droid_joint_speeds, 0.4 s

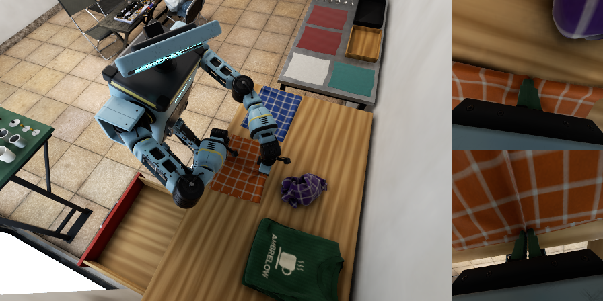R joints 102 27 -107 122 71 -76 98, 334 -82 815, -3 0 -100, 1 -100 0, 6. L joints 102 -13 -102 38 90 -75 53, 568 -73 814, 0 -1 -100, 1 -100 1, 0. Torso joints 435. Base. Camera 620 -573 1852, -23 45 -86, 92 38 -5

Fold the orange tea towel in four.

[0.02, 0.00, 0.02, 0.04, 0.03, -0.03, 0.02, 0.74, 0.01, 0.00, 0.01, 0.01, 0.00, -0.02, 0.01, 0.73, 0.001, 0.000, 0.000, 0.000]
